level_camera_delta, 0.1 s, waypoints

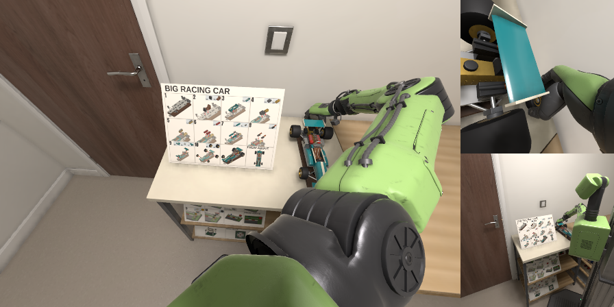R 400 558 617, 20 97 16, -63 0 78, 35, tips 15 21 124, 23 71 125, 5 72 125, -10 40 61. Base. Head -38 52. Camera 577, 0 79 61, 100 0 0

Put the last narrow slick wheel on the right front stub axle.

R500499500501500500485t502530490i498483495m500485495r500500498 B500500500 E502500
